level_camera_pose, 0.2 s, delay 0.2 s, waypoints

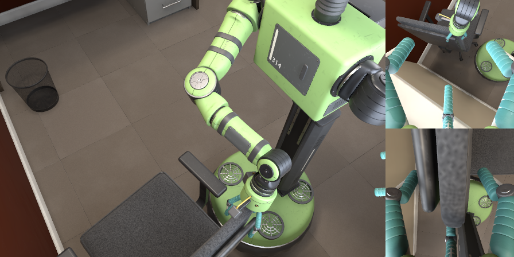R 136 928 300, -23 94 -27, -94 -14 31, 86. L 347 577 250, -73 65 22, 16 -14 98, 102. Camera 1856, -1 84 55, 100 1 0
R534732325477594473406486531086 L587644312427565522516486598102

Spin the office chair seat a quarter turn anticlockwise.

R536732344485594469401487507076
